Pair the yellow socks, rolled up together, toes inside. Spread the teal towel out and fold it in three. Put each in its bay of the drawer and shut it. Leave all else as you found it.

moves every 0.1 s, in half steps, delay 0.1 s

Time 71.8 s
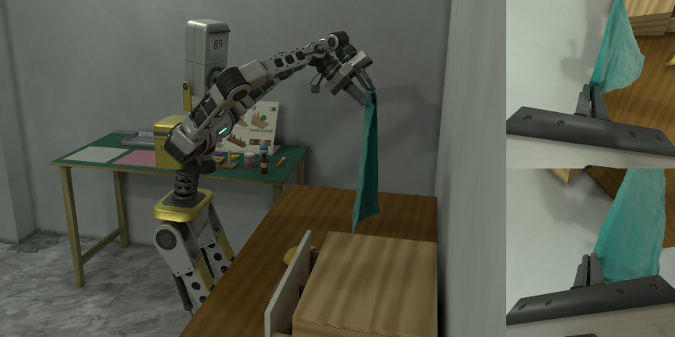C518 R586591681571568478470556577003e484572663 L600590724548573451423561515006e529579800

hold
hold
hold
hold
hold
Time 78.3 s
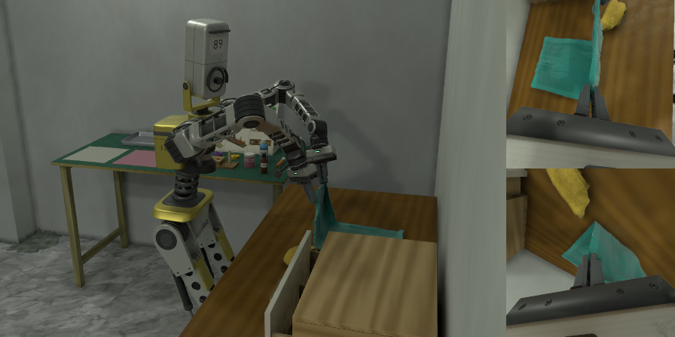C518 R545685700531594490450526583003e498594654 L559684744504583444411529537006e531614838

R417592524511502529500e524568489 L419590528502502510500e485562530
R416590525509502528500 L419590531500502508500e482558527
R414588527509500528500 L419588531500502508500
R419580525509500528500e515580490 L422580528500502508500e479552525
R424570522509500525500e510578487 L426570526502502507500
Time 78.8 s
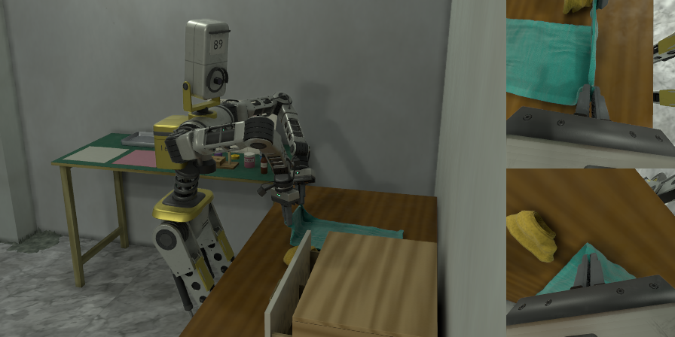C518 R526706706509600497447508584003e503608653 L540706750497582443410522537006e528626844

R431556520508500521500 L430554525503502506500e481534518
R435542519508500518500 L437542523503500506500e476534519
R442532517506500517500 L447532521503500506500e478530515
R452526513505502515510 L455526518503500506503
R469516507 L472516512
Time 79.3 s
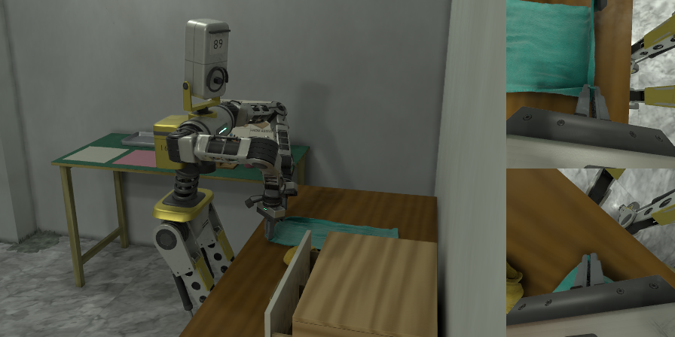C518 R508721712489599503447491584003e505624653 L522720756492582444409517538008e521637849

R485506505503500503512 L486504506501502501508
R492500503 L493500504
R493500502500500500516 L494500503501502499512
R494496500 L495498509506504497500
R496488499499500499500 L496492516513508498506
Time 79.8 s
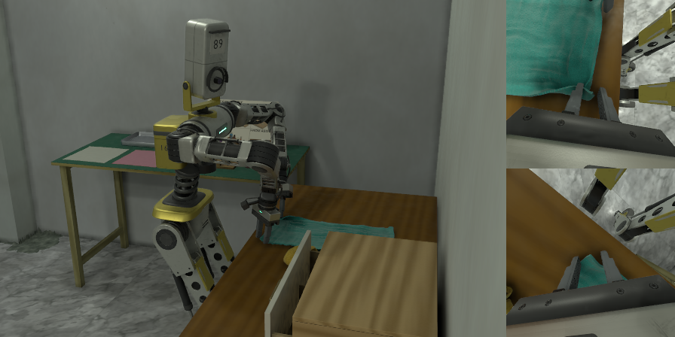C518 R504722712487599504447490584040e505624652 L519721758491583445409516539028e520637850

R499474499498502496500 L499486530527518495500
R500462497500502494504 L500480538539532490507
R501464493498504496500 L501474528539550479500
R498474490497506497505 L502472510532564472507e548476452
R498478490497508497500 L504472498527572468500e555472439
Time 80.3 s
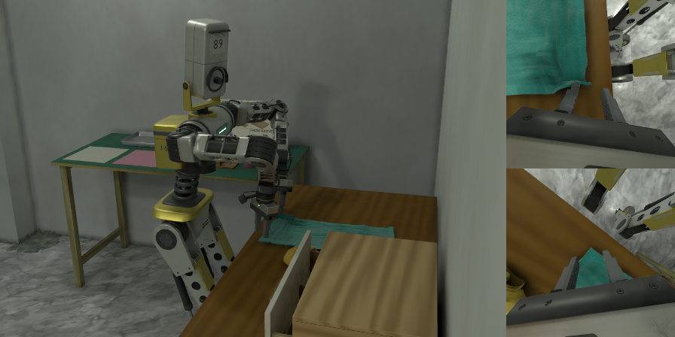C518 R504715711490599503449493586049e503618650 L519716765490596473427511567048e527632844

R498478490498508496504 L507470496526576467505
R497480492500506497500 L505472494525578468500
R497482492499506499500 L507474493522578471500
R500488494 L504486493514582485500e524472454
L501496493508588500500e513470471
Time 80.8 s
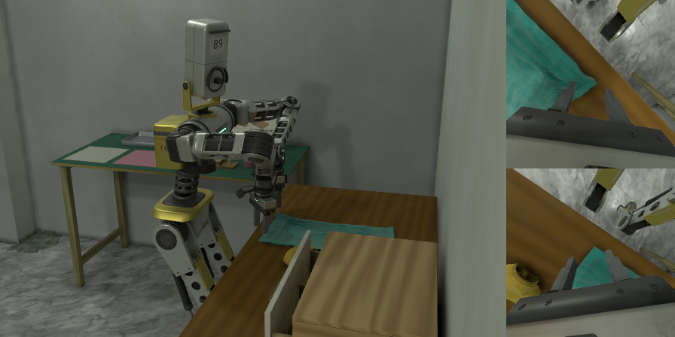C518 R503710709493600502454495589053e501615648 L520709764506600495485506599053e537626830

R500500500 L501502493506590508500e505486491
L498502493505590510500
L498502493505590510500
L500502494505588510500
L501502496505574510500
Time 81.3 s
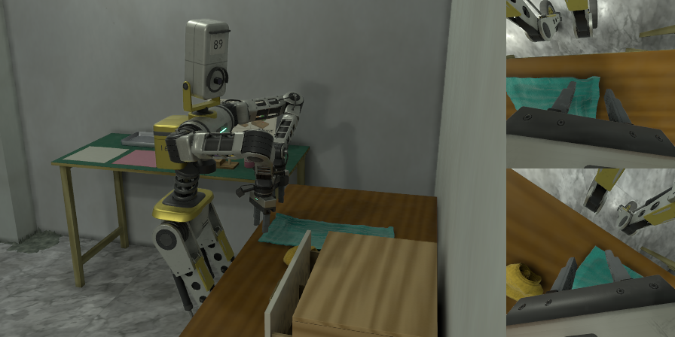C518 R503709708493600502454495589053e501615647 L520709762498600499569502573053e540621824

L501502499503554508500
L500500500502530504500
L500500500
hold
hold
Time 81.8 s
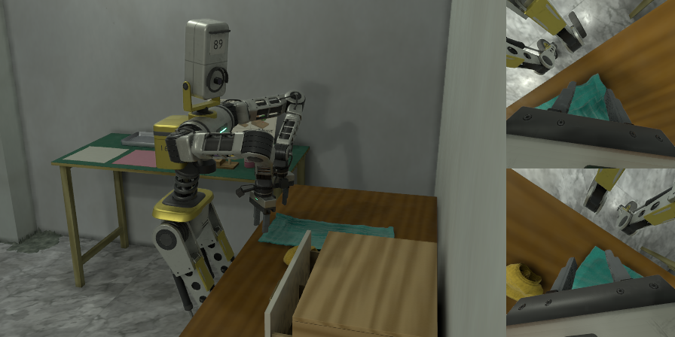C518 R503709708493600502454495589053e501615647 L520709762493600502589505546053e541620821

R503516508500500497500 L503516500500500497500e500522506
R508532515498500493500 L506532503498500493500e499540510
R511544521498500493500 L509544505497500492500
R511546521498500493500 L509546505497500492500
R508544515497500494500e518532531 L507544504e496538504
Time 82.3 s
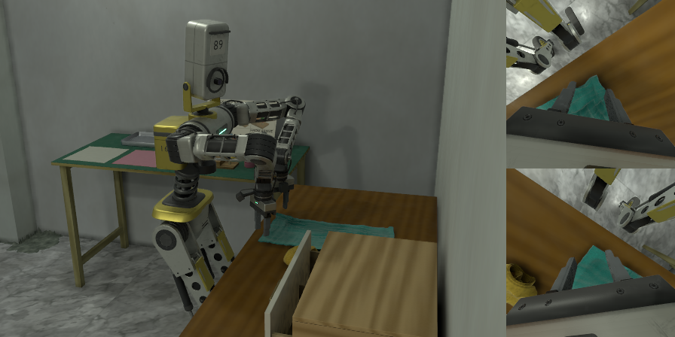C518 R505716712497600501454498589053e505621653 L522716762498600501589502546053e541628822

R506536511498500496500e513524524 L506536503498500496500e493540510
R504528507500500497500e505524510 L503528503e495530506
R501522501500500497483e499526499 L499522501499500499483
R499512499e497518494 L499512501500500500500
R494510497501500501490 L499506504501500501490
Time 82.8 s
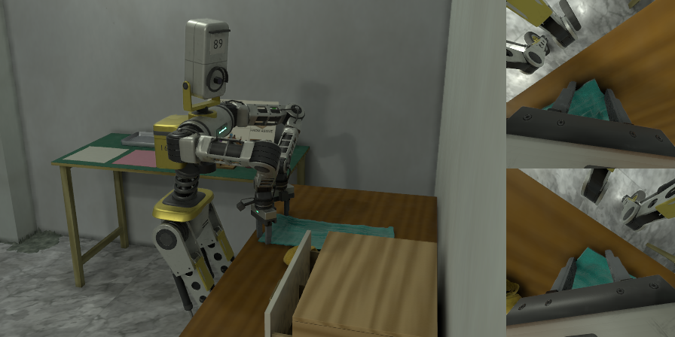C518 R506723714501600500454500589042e507626656 L522724763500600500589500546047e540634824

R493510496500500503490 L502508507501500501490
R491510495499500501490 L500506508501500501490
R490510493497500503490 L499506510503500500490
R490508493499500504490 L496508510503500500490
R491508495499500504491 L497506509503498500491
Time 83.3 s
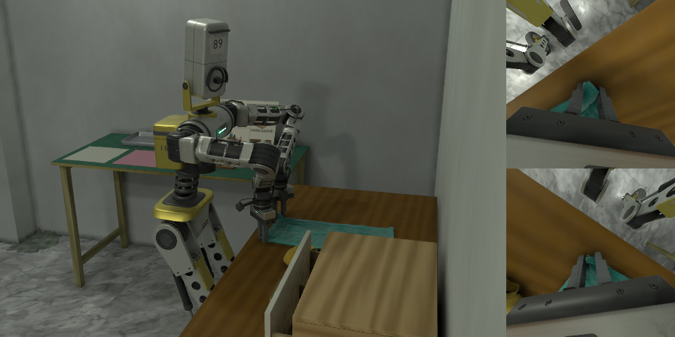C518 R505723714501600500454500589014e506627655 L522724763500600499589500545017e539634825

R493510493499500504493 L499506507503498500491
R493508493499500504495 L502508507503500500495
hold
hold
hold
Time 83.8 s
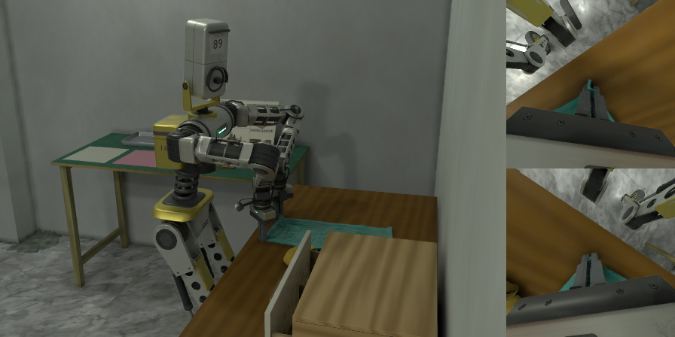C518 R505723714501600501454499589005e506627654 L522724763501600498589500545004e539634825

R496484493499500507490 L500482508506498505500
R496456493500500511500 L499452507507498510500
R497426494500502514500 L500426506509500511500
R497408494500500514500 L499408504507500513500
R497400494500500514500e478434479 L497400503507500513500
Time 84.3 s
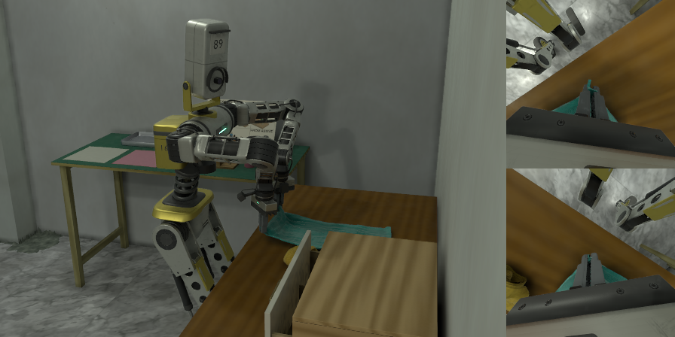C518 R505710714493600503454494589004e503618651 L521710763493600501589506546004e539626827

R497398494500500511500e475436479 L497398503506500508500e492440512
R498394493e471438478 L499396501504500504500e489440512
R497392492e467440480 L500392500e485442513
R497392492e464442483 L500392500503500500500e483446512
R497392492497500500500e463444484 L499392499501500499500e483446512
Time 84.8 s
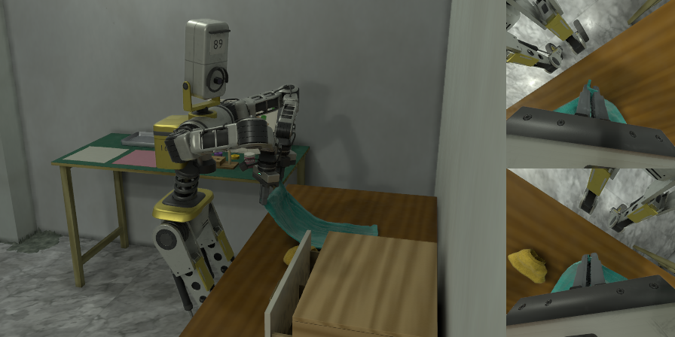C518 R505682714490599504455491589004e496602645 L521682762490599503588508546004e535612830

R497394492497500497500e463448487 L499394499501500499500
R497402492e464454488 L499400499501500499500
R497420492e471464492 L500420500501500499500
R496442493497498500500 L499444501501500499500
R497470494 L500470503501500499500
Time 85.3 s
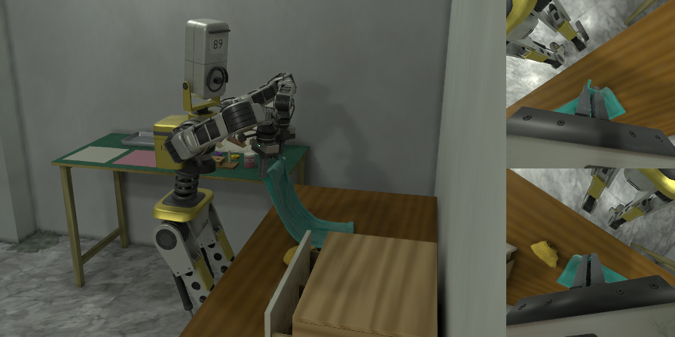C518 R505659712492600503454493589004e488591643 L521659761491600502589507546004e531601832

R497490494499500501500
hold
hold
R497500497
L499500504
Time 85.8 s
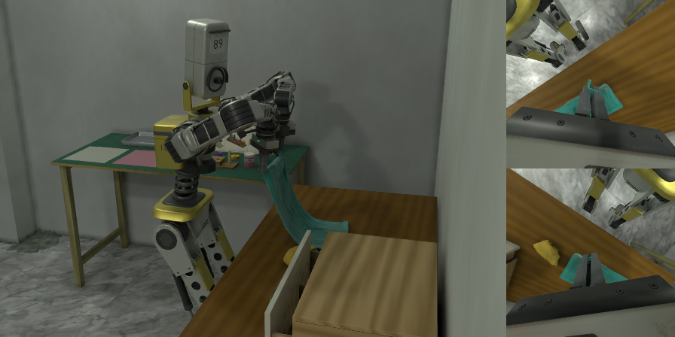C518 R505658712492600503455493589004e487591643 L521658761492600502589506546004e531601832

hold
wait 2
R484520499499498504500 L487520507503500503500
R473542502502498507500 L475544512504500507500
R461566507503500511500 L465566517506500511500
R454580508503500514500 L457578520506498514500
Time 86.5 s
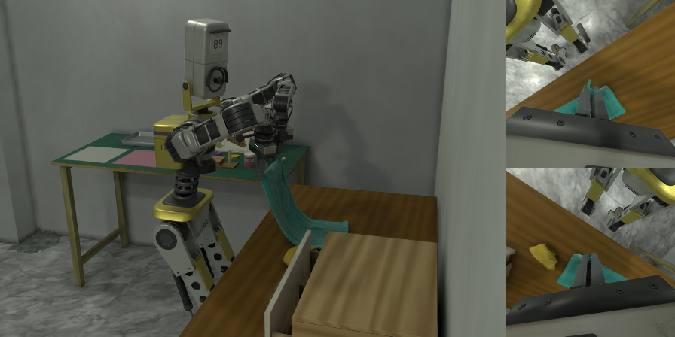C518 R501666714488599505455490589004e490595643 L516666762488599504588509546004e533604832

R449586510503498517500e530540509 L451586520506498514500
R454588508503498517500 L454588520508498515500
R477586498503498520500 L481586512508500518500e517544488
R508582488506498522500 L513582501508500521500e518544481
R542572479506498522500 L545572493509500522500
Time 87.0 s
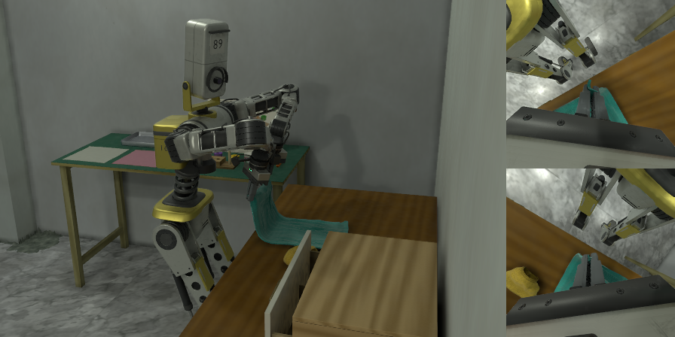C518 R494686716474596509456480588004e497605645 L509686765474596507586519548004e536614830

R563562474503500520500 L566562485509500520500
R567562473503500517500 L573562484508500515500
R564566473502498513500 L569564485506500511500
R559564476500498508500 L562564487504500507500
R552560477 L556560490
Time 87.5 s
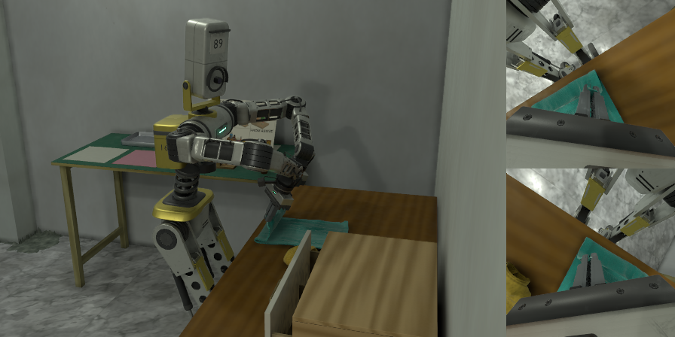C518 R510704711460591513459470586004e500622645 L526703760460591512582530549004e541625821

R546554477e513530521 L551554490e509526467
R542550479499500499500 L546548492500500497500e508522469
R536542482497500497500 L541542495e505516477
R529534484497500497513 L532534498501500496512
R519518488497498494500 L523520499500500492500
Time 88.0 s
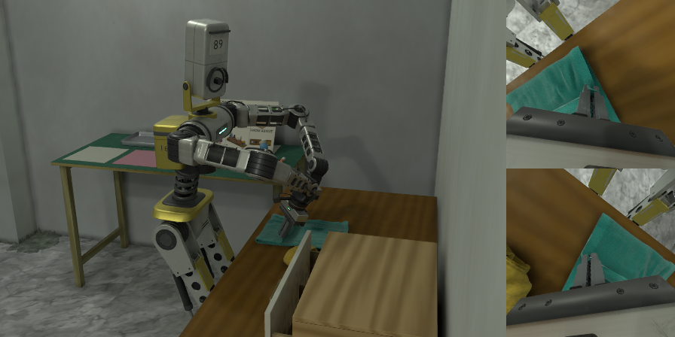C518 R523718706461591512459471587014e504632651 L538717756461591512582529549016e544633811

R514506491495498487509 L516506498497500486506
R515502495494496475500 L517502494492504476500
R525506491490492463500 L525504494488510466500
R541506486489482456500 L541506489485518458500
R556500481489472454513e503466503 L556500484482528455514
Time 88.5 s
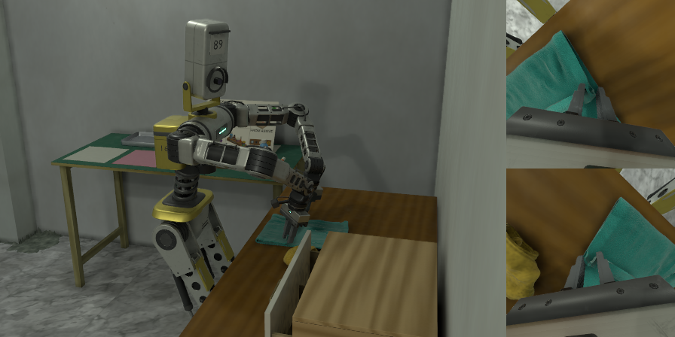C518 R529719704485599504448489584023e504627650 L545719755486599505591511541022e543630814

R562480481495452465500e502462504 L562480481484548468500
R563458480498432482515 L563460483492566485515e503474497
R562446478498420496500e499484499 L563446483498580496500e504470487
R563444477500412503504e499488499 L565444481501588501503e505472480
R564466478500408503500e504504507 L565464481501592501500e506492473
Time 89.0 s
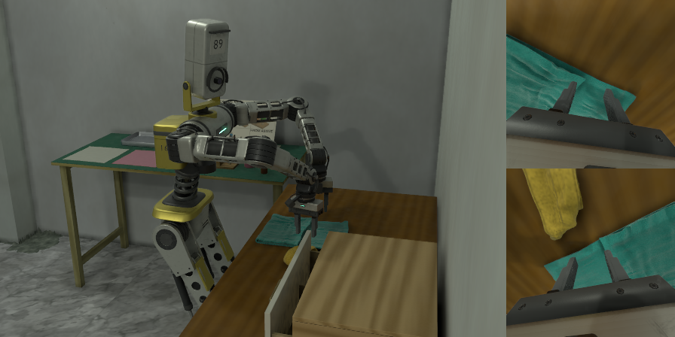C518 R544710699501600500411501545055e504621650 L560710751501600500599499488054e543625814

R570484481501408501500e512516519 L567484478501594501500e510506463
R567502481499410501500e516526526 L566500477501590501500e507516460
R565506484500416500500e518528531 L563506477500584500500e509518456
R551508487500434500500 L552508483499566499500
R537504490500454500500 L536506488499546499500
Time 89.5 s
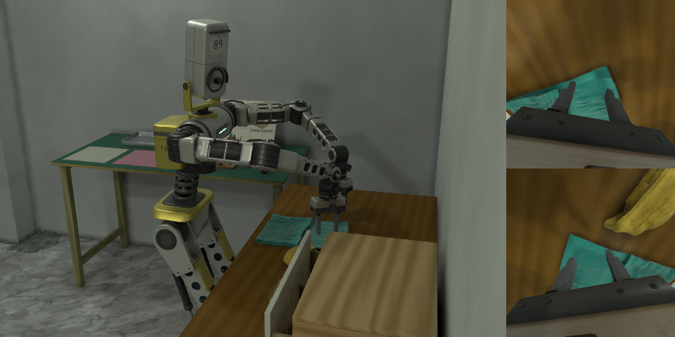C518 R563708694499600500407499463055e507627657 L579708744500600500557500418054e546627803

R518502495499474499500 L518502492501526499500
hold
hold
hold
hold
hold
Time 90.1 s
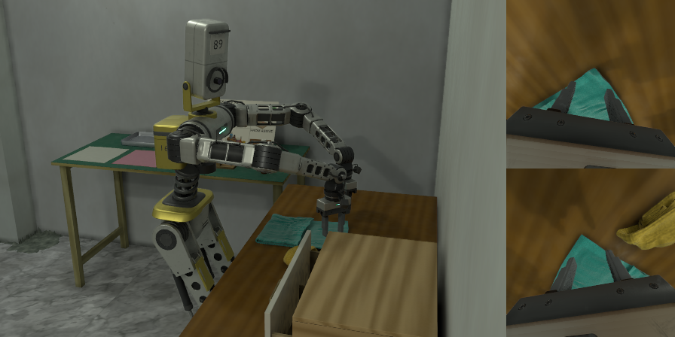C518 R565708693500600500412500453055e508628658 L581708744500600501547501412054e546628801

R507518498 L503518500
R513536498 L507536498
R515548495 L510548498499502501500
R517550494500502500500 L510550498
R514546497 L507546498
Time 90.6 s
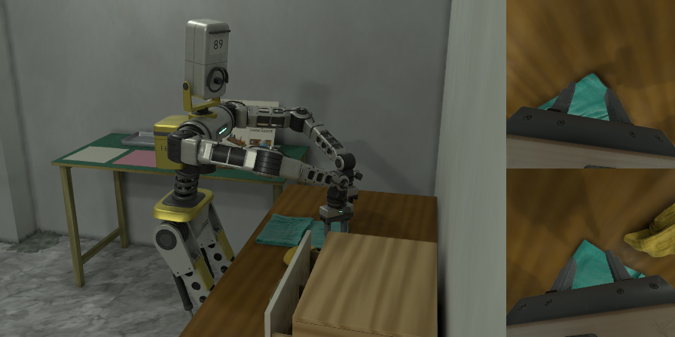C518 R568717692499600500411499454055e509635662 L583717743500600500546500411054e546634798

R510538498 L504538498
R504528498 L503528500e500512486
R501522499501500499482 L501522499501500499482
R501512499 L503510500
R501510496499500501490 L503508503500500500490
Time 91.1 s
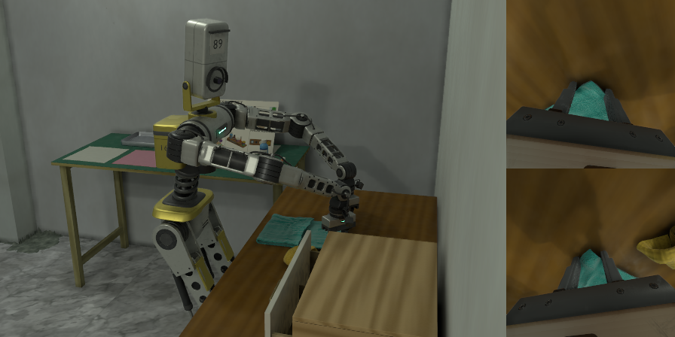C518 R570723692500600501411501454037e509640665 L583723743500600500546500411037e545637795

R501510493499500501490 L504508507500500500490
R500510492499502501490 L504508507500500500490
R501510490499502501490 L506508508503500500490
R501510490497500500491 L506508508503500500490
R500510492497500500491 L504508507503500500490
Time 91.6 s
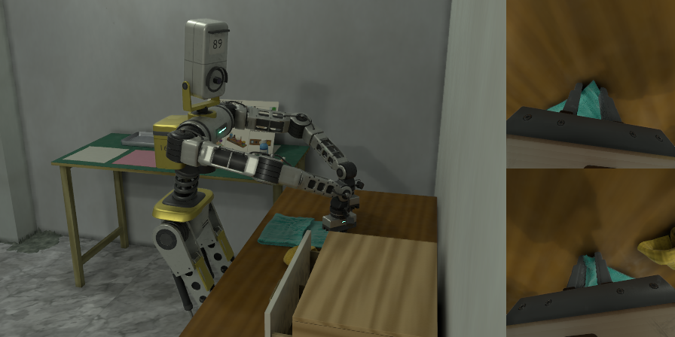C518 R570723692500600501411500454009e509640666 L584723743500600499546499411030e545638795

L503508506501498501491
R498510490499502501495 L502508507501498501490
L502508507503500500495
L502508507503500500495
hold
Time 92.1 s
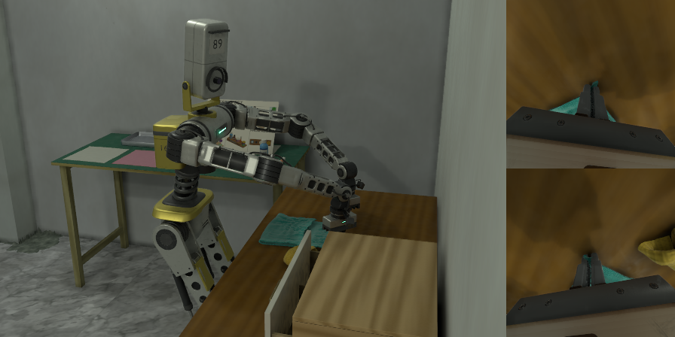C518 R571723692500600502411501454004e509640666 L585723743500600499546499411004e545638795

hold
R487490496494500497500e497472480 L495486509501500496500
R475466501494500492500 L485464510500500492500
R462438505494500489500 L473438511498500487500
R452422510494500486500 L462422514498500484500
R442420514492500485500 L451418517497498483500
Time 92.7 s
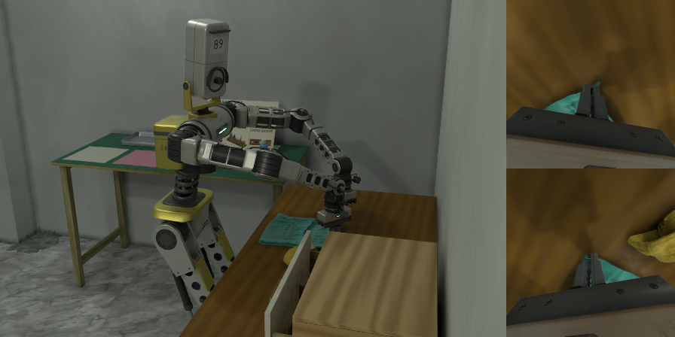C518 R566717693506600499411505454004e508632658 L581716743506600497545495411004e545632802

R435424519492502485500e473418461 L441424521497498483500e488436563
R428428520494502483500e474424470 L433430525495500482500
R423438521494500480500e474432478 L424438528495500482500
R416462522492500479500 L417462529495500479500
R412490527491500478500 L413490531494500478500
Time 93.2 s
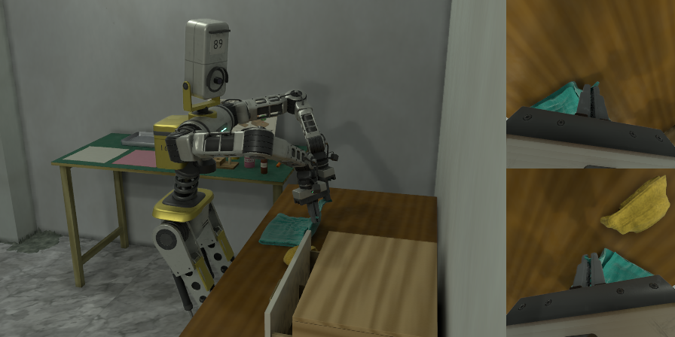C518 R549697699522597494413517453004e501612648 L565697748522597493544483412004e542617818

R413522525492500479500 L416524531495500479500
R420546524494500483500 L423546529495498482500
R430558519497502489500 L430556525495498487500
R440558517498502493500 L438556522498500493500
R447554516498500496500 L445554520500500497500
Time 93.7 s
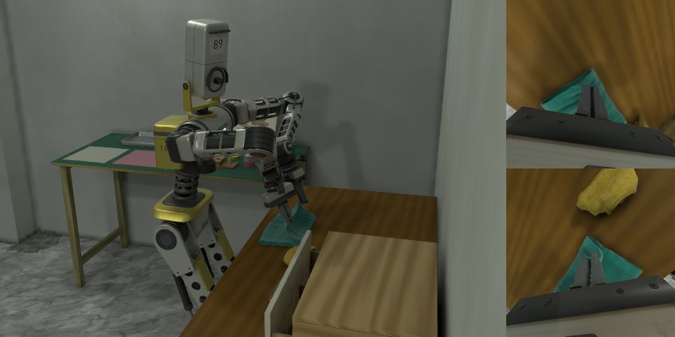C518 R526705706538592488417529453004e504616653 L542705756539591487540471413004e540625825

R452550513 L452550518
R459542511499500501500 L461542515e493554504
R466534507500500503512 L469532512501500501512
R477520503502500507500 L479520511503500506500
R484508502503502511511 L486508506505498513512
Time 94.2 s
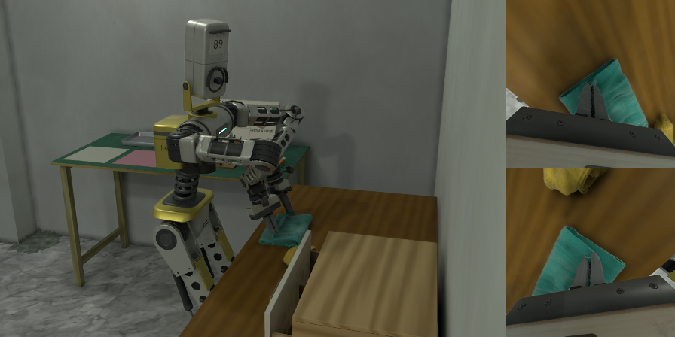C518 R516715709539591488417529452011e507626656 L532715759539591487540471413010e539635825

R485504505508504521500 L485504505506496522500
R478506506511508532500 L479504508508492532500
R462506511515514542500 L464504512511484544500
R451498514520522546509e485496475 L451498517513478548509e499492501
R458472510517526538500 L458472518510476539500e496476513
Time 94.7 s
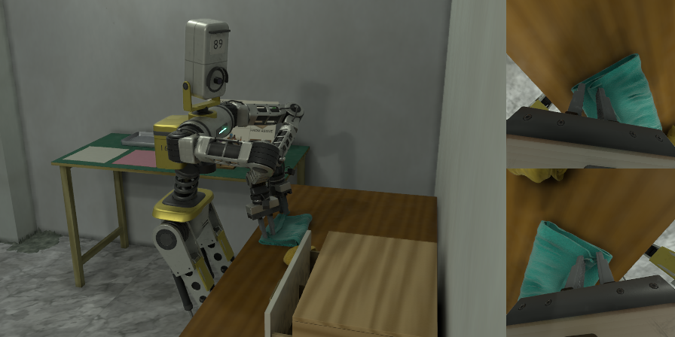C518 R508717711511599496408508461031e504625651 L525717762512599497553491416031e539633826

R470442502511526527509 L475442518506474528509
R483422495505524518500 L489422514506476517500
R497416489500524511504 L502416510505476510504
R516416483497526503500 L523416505503474503500
R536420476497530497500 L542420499501470499500
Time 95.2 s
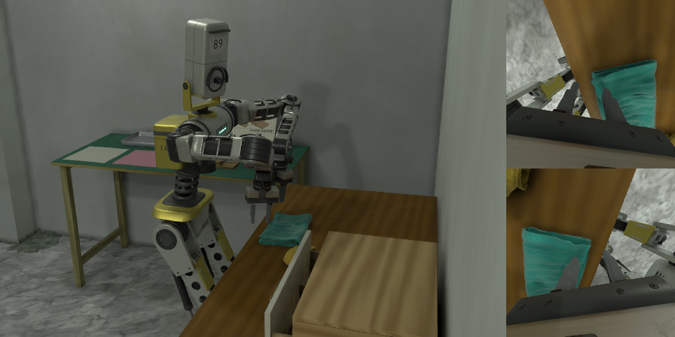C518 R503700710492600503402492484044e498614643 L521700765493600502571507430044e536622833

R550428473496532493500 L556428493498468493500
R557436471495530490500e474458487 L562436490498468490500
R550448476497526492500e480464492 L555448491498474490500
R536462482497518494500 L539462493500482492500
R518482490497510497500 L521480495
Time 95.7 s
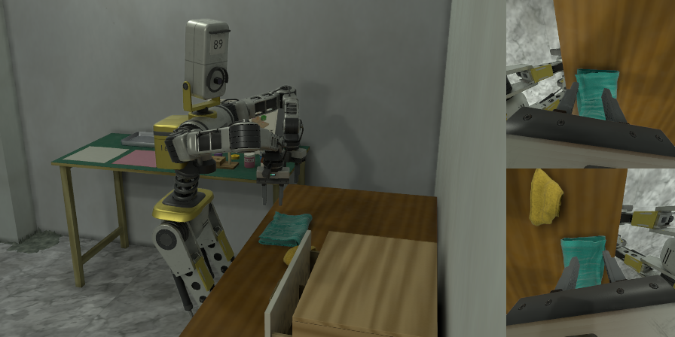C518 R515683704499600501400498509044e492605639 L534683764498600500587502450044e533616835

R507496496
L501502501500500500500
R500500500
R498500496
R496500475498500496500 L499500499
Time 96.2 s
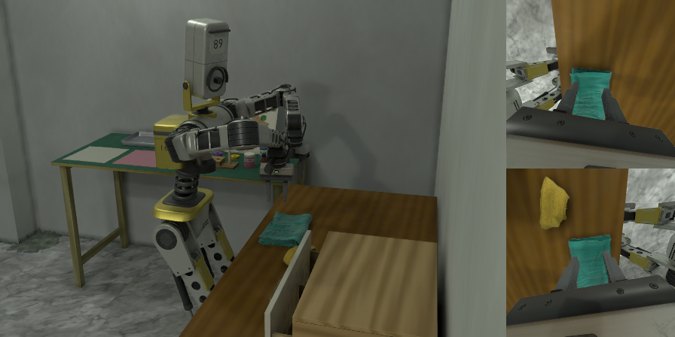C518 R517681703500600500401500514044e491604639 L537681763500600500588500453044e533615835

R494498445498502493500
R490498414497504489500
R488496390495504485500
R487496377497504483500e378514429
R486494374497504483500
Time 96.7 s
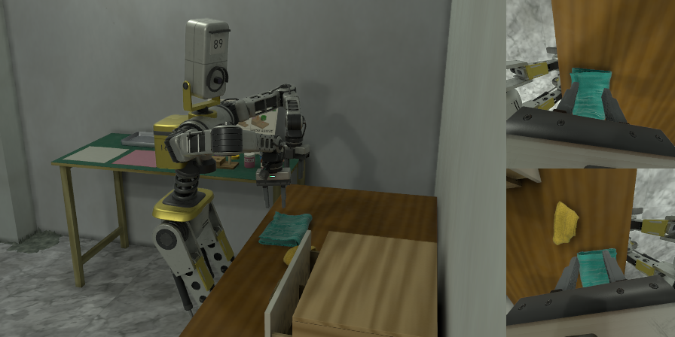C518 R515680682510600497402510516044e469606623 L537681763500600500588500453044e534615834

R486494372494504483500
R485496370494504483500
R485498370494504483500
R488498370494504483500
R488504370492506482500
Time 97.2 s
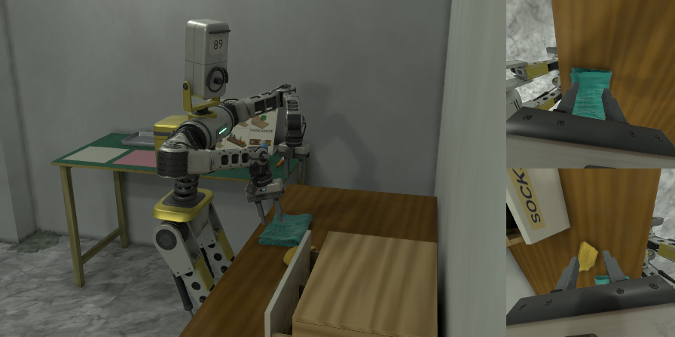C518 R511679648525597493405526519044e433621614 L537681763500600500588500453044e534615834

R488510370494506480496
R489520372495506482500
R489526374495506482496
R491532376495506479500
R489536377495508479497
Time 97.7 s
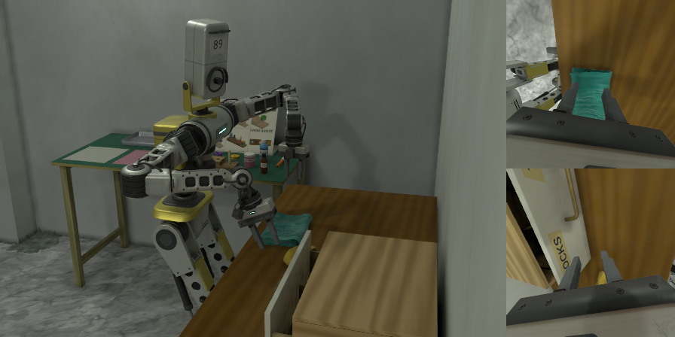C518 R508684613541590488412543522038e412632619 L537681763500600500588500453044e534615834

R491540381495508479500
R497542393497506480500
R508544422497504486500
R521546454
R529542478
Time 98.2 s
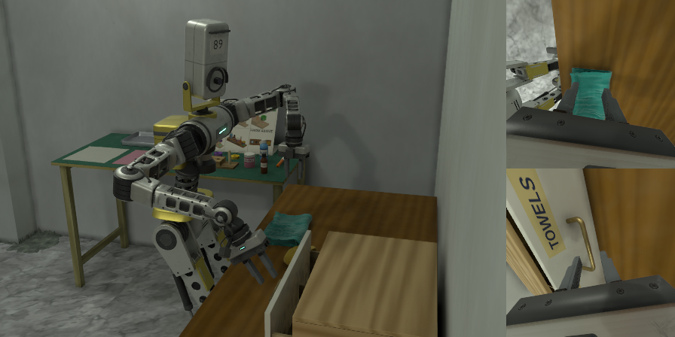C518 R508695587554582483422557525035e414631619 L537681763500600500588500453044e534615834

R527536489499500499488
R515522495
R506510500500500500488
R503504500
R501506501500500500489
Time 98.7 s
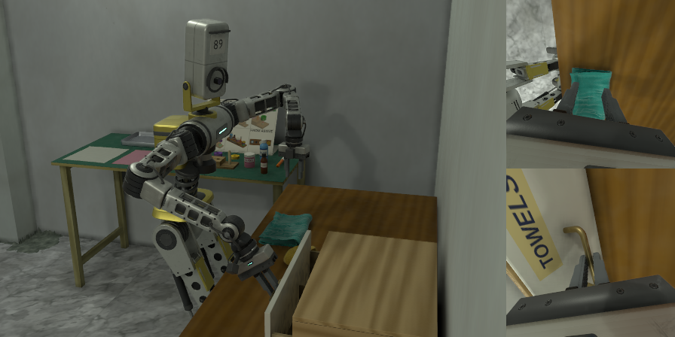C518 R513701584555582483422557524012e420629616 L537681763500600500588500453044e534615834

hold
R500506500
R500506500501502501500
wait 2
R479508508
R452506516
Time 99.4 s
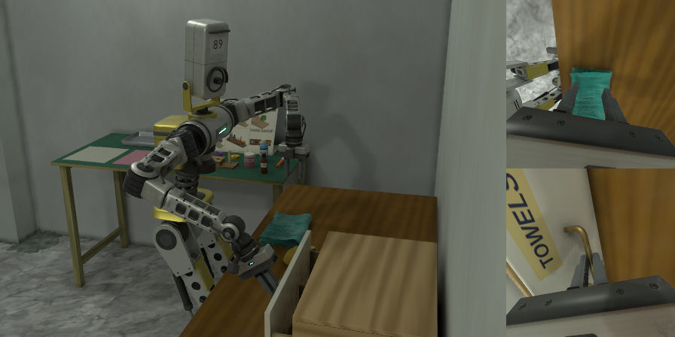C518 R513701584555582482422558524010e419629617 L537681763500600500588500453044e534615834

R424506525
R412506529
R405506531
R403506532
R403506532
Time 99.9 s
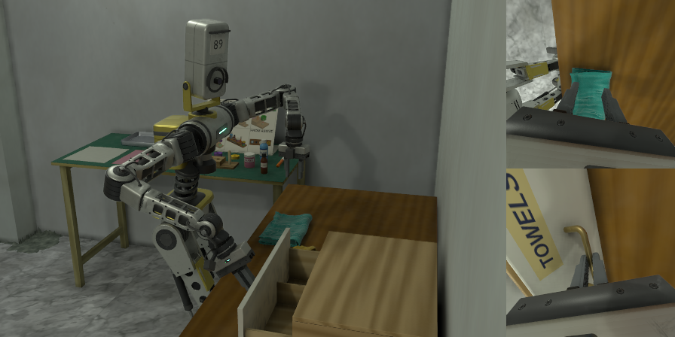C518 R492701591555581482422558524010e396634628 L537681763500600500588500453044e534615834

R403506532
R406506532
R412506529e438494568
R430506525e455498556
R450506518503502503510e469498542
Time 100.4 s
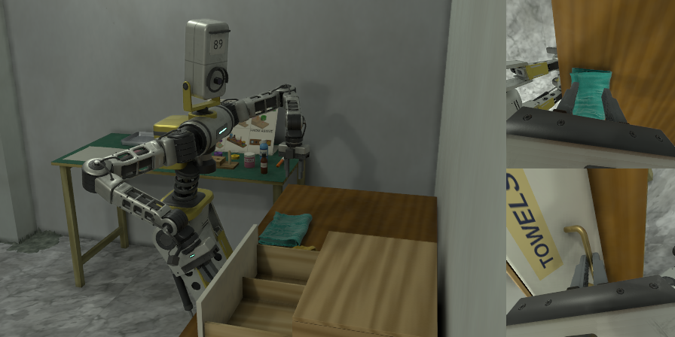C518 R470701598555581482422558524010e381633642 L537681763500600500588500453044e534615834

R471504511503502503505
R486500506501502501515
R489492503
R485480505
R480462506
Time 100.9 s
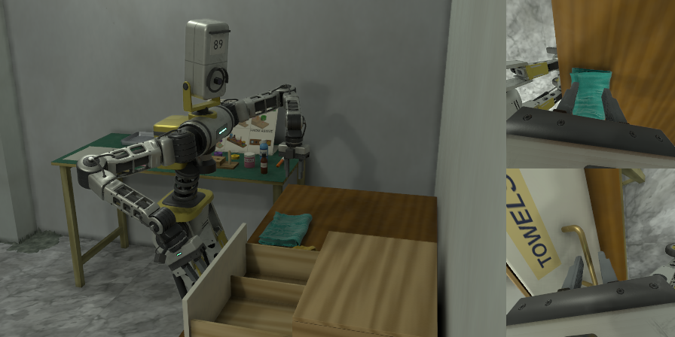C518 R463701600555582482422557525031e377633649 L537681763500600500588500453044e534615834

R478444509501502499500
R493420507503504497500e487486526
R511402505503506494500
R528394505504508490500
R544398509505508489500
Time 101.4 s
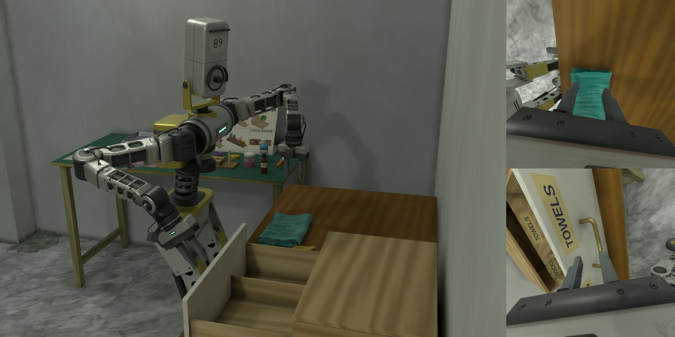C518 R461681602556581482425559529031e373627655 L537681763500600500588500453044e534614834

R573424519505510486500
R601456530507512481500e528498450
R618482535506512479500e539504435
R621494538505510477500e552504428
R621498540505510477500e562508426 Le500500500
